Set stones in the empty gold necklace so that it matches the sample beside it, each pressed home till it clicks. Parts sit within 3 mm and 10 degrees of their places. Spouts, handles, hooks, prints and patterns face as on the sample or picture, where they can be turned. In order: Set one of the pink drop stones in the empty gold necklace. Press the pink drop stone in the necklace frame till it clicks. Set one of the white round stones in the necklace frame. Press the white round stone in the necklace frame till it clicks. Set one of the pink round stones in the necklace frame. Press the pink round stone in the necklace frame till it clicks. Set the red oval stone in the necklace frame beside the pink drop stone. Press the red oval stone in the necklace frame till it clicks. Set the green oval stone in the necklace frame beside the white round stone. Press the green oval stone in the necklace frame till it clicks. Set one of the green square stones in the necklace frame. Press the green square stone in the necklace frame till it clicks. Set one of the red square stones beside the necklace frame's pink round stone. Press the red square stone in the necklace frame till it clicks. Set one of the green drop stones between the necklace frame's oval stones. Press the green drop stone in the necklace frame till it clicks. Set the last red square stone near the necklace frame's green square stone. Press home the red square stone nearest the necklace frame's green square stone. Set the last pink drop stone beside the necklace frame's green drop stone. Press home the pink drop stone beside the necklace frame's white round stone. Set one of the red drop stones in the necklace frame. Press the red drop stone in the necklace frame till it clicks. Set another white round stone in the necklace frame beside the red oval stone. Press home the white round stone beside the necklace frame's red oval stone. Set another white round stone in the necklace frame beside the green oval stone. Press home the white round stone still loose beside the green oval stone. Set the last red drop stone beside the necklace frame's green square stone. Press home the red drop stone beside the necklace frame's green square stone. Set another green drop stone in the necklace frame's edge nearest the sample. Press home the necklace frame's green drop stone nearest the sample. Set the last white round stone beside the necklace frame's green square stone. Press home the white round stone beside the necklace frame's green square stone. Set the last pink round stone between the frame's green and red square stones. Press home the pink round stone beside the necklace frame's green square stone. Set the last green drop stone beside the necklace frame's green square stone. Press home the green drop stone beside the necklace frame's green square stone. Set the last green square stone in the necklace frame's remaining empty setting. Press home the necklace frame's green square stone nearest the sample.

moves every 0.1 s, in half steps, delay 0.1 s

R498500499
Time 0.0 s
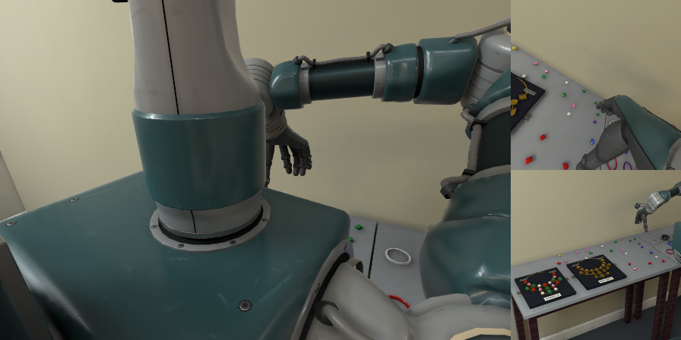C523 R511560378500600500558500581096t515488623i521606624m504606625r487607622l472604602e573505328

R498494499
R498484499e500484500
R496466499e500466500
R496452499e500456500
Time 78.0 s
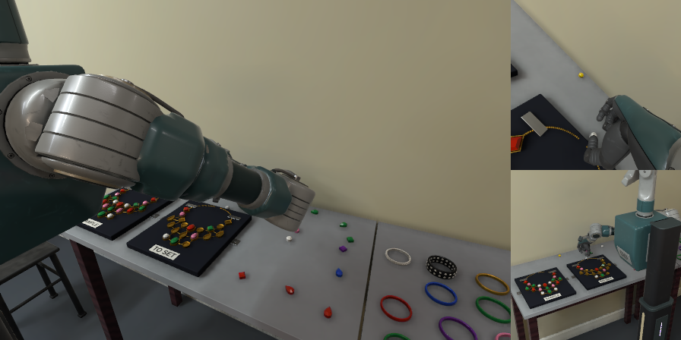C523 R469613452498600494533506594017t517524606i517569608m506544574r490540566l478539559e512565364

R586526515491552503500
R564520512493538503500
R542516506496526502500
R521508502
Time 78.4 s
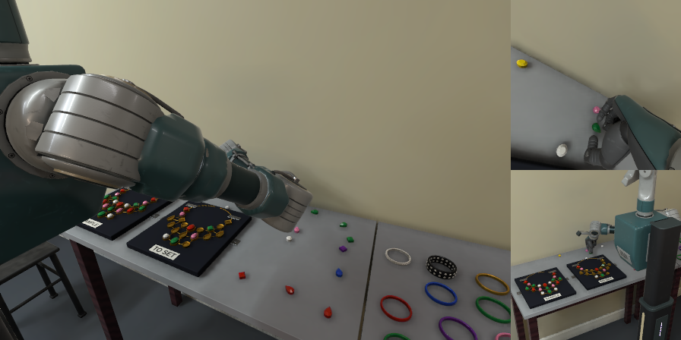C523 R487619455492599489564514575017t517525606i517569608m506544574r490540566l478539559e510566365

R504502501500504500500
hold
hold
hold
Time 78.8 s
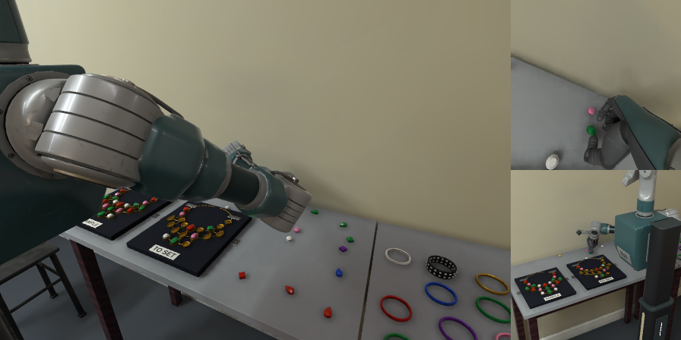C523 R490620455490599489568514571017t517525606i517569608m506544574r490540566l478539559e510566366

hold
R497510498501504498500t500505500i500495500
R496518499501508498500
R494518498i500495500
R496508499i500495500
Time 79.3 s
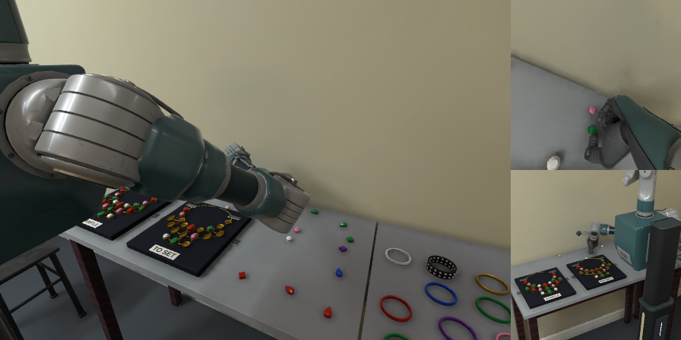C523 R490622455491599490570514570012t517528606i517565608m507544574r490540566l478539559e509567366

R499504497t500501500i500495500
Rt500502500i500495500
R498500499t500503500i500495500
Rt500504500i500495500
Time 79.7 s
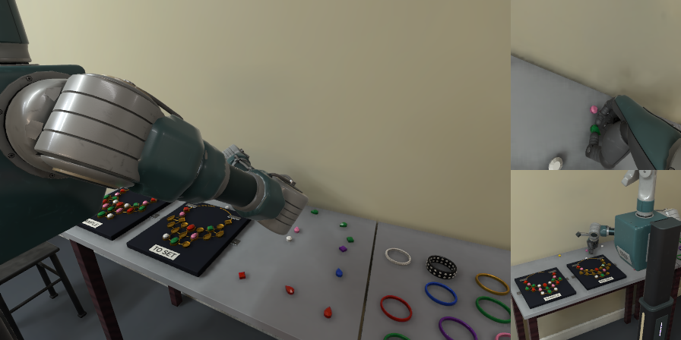C523 R490623455491599490571514569006t517530606i518560608m507544574r490540566l478539559e509568366

Rt501504500i501495500
Rt501501499i501498499
R498498499t501504497i501496497m500500498r500500498l501500499
R498486499t501506496i501494496m500500497r500500497l501500497e507490504
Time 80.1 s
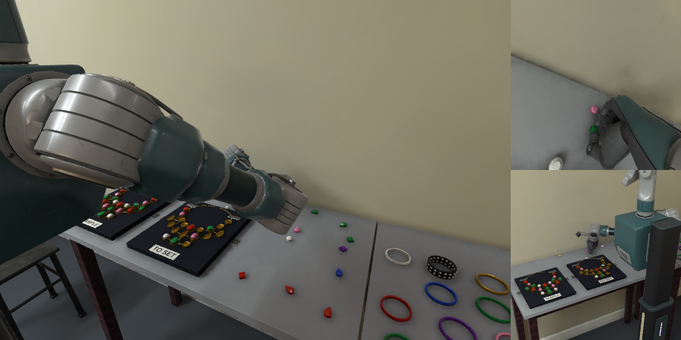C523 R490623456491599490571513569004t518532607i519557609m507544574r490540566l478539559e508568366

R495470497500498500500t500506497i501494496m500500497
R486460488500484500500t500505497m500500497r500500497l501500497
R474462475498468499500m500500497r500500497
R460468459498450499500m500500497l500500498
